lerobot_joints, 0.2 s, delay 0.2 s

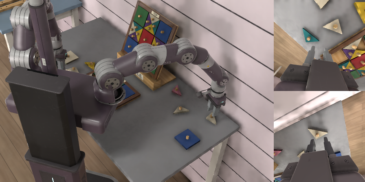R joints 58 69 8 63 0 39 -9, 333 -623 70, 0 0 -100, -75 -66 0, 32. L joints 8 28 52 86 1 14 -4, 393 232 80, 0 0 -100, 8 -100 0, 32. Torso joints 822. Base. Camera -959 -605 1389, 69 20 -69, 29 -96 1
{"right_j1.pos": 57.8, "right_j2.pos": 69.2, "right_j3.pos": 8.0, "right_j4.pos": 63.2, "right_j5.pos": -0.1, "right_j6.pos": 39.4, "right_j7.pos": -9.3, "right_grip.pos": 34, "left_j1.pos": 8.0, "left_j2.pos": 28.1, "left_j3.pos": 52.0, "left_j4.pos": 86.0, "left_j5.pos": 1.0, "left_j6.pos": 13.9, "left_j7.pos": -4.3, "left_grip.pos": 34, "t1.pos": 821.6, "forward.pos": 0.0, "left.pos": 0.0, "turn_left.pos": 0.0}

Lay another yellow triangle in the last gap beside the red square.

{"right_j1.pos": 57.9, "right_j2.pos": 69.4, "right_j3.pos": 8.0, "right_j4.pos": 63.0, "right_j5.pos": 0.0, "right_j6.pos": 39.5, "right_j7.pos": -9.5, "right_grip.pos": 34, "left_j1.pos": 7.8, "left_j2.pos": 28.0, "left_j3.pos": 52.0, "left_j4.pos": 86.1, "left_j5.pos": 0.7, "left_j6.pos": 13.9, "left_j7.pos": -3.9, "left_grip.pos": 34, "t1.pos": 821.6, "forward.pos": -0.8, "left.pos": -4.6, "turn_left.pos": 0.7}
